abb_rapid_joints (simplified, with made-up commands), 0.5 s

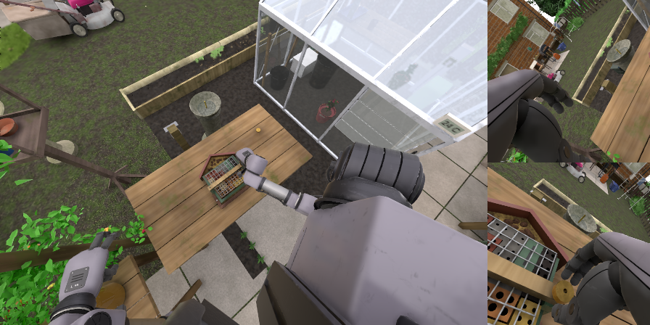R joints -20 1 104 -22 -53 38, 355 -326 120, -1 -1 -100, 87 -50 0, 35, tips 15 22 125, 23 72 126, 5 72 126, -11 40 66, -27 38 59. L joints 11 5 135 32 -96 -33, 479 200 422, 34 -2 -94, -63 74 -24, 72, tips 15 -4 124, 24 -90 126, 5 -90 125, -11 -40 66, -27 -38 59. Torso joints 667. Base. Head -60 69. Camera 188 -49 954, 18 -31 -93, -87 -50 0
T_ROB_R: MoveAbsJ [-19.7,1.0,103.6,-21.5,-53.3,38.4], v10, fine, tool0;
T_ROB_R: g_MoveTo 35.1;
T_ROB_R: Set_thumb [15.1,21.8,124.5];
T_ROB_R: Set_index [22.7,71.5,125.8];
T_ROB_R: Set_middle [5.0,72.2,125.6];
T_ROB_R: Set_ring [-11.3,39.7,65.6];
T_ROB_R: Set_little [-27.1,38.0,59.4];
T_ROB_L: MoveAbsJ [11.0,5.2,135.3,31.7,-96.4,-33.3], v10, fine, tool0;
T_ROB_L: g_MoveTo 71.7;
T_ROB_L: Set_thumb [15.1,-3.5,124.4];
T_ROB_L: Set_index [24.4,-90.2,125.5];
T_ROB_L: Set_middle [5.0,-90.3,125.4];
T_ROB_L: Set_ring [-11.3,-40.2,65.7];
T_ROB_L: Set_little [-27.1,-37.7,59.1];
Set_torso [666.6];
Set_base [0.0,0.0,0.0];
Set_head [-60.2,68.7];

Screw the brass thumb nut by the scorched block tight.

T_ROB_R: MoveAbsJ [-19.8,22.5,107.7,38.1,-52.9,-29.0], v500, fine, tool0;
T_ROB_R: g_MoveTo 35.0;
T_ROB_R: Set_thumb [15.3,21.2,124.5];
T_ROB_R: Set_index [22.8,71.5,125.8];
T_ROB_R: Set_middle [5.0,72.9,125.6];
T_ROB_R: Set_ring [-11.5,40.1,64.9];
T_ROB_R: Set_little [-27.5,38.1,59.0];
T_ROB_L: MoveAbsJ [11.0,5.1,135.2,31.6,-96.4,-33.4], v10, fine, tool0;
T_ROB_L: g_MoveTo 71.6;
T_ROB_L: Set_thumb [15.0,-3.8,124.4];
T_ROB_L: Set_index [24.0,-90.0,125.5];
T_ROB_L: Set_middle [5.0,-90.1,125.4];
T_ROB_L: Set_ring [-11.4,-40.2,65.8];
T_ROB_L: Set_little [-27.4,-38.1,59.0];
